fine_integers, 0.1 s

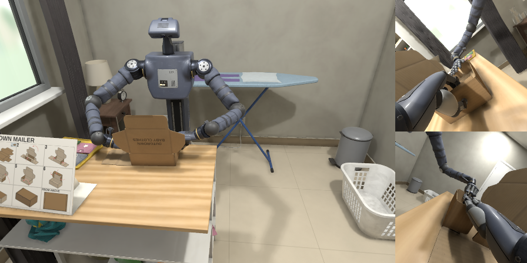R 495 -101 14, -14 54 -83, 2 84 54, 28, tips 50 105 74, 26 143 97, 4 153 102, -17 145 98, -41 123 85. L 498 115 54, 5 -47 -88, -3 88 -47, 14, tips 16 -35 122, 23 -64 125, 6 -64 124, -11 -46 62, -22 -41 53. Base. Camera 1598 385 745, -87 -12 -47, -12 99 -3
49502,-10111,1354,361,-28809,-8489,2797,5000,10540,7393,2628,14324,9723,423,15350,10173,-1748,14474,9769,-4054,12272,8524,49766,11530,5377,-653,30085,-7572,1375,1571,-3502,12229,2346,-6369,12479,600,-6384,12429,-1108,-4559,6211,-2185,-4076,5314,0,0,0

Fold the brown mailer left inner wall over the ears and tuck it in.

49454,-10076,177,416,-28853,-8437,3087,5249,10285,7672,2628,14334,9712,424,15326,10200,-1769,14458,9768,-3999,12283,8547,49831,11753,2623,-837,30564,-6791,55,1766,-5265,11543,2156,-5275,12122,604,-5635,12093,-1003,-4420,6091,-2122,-4076,5251,-3,0,-1
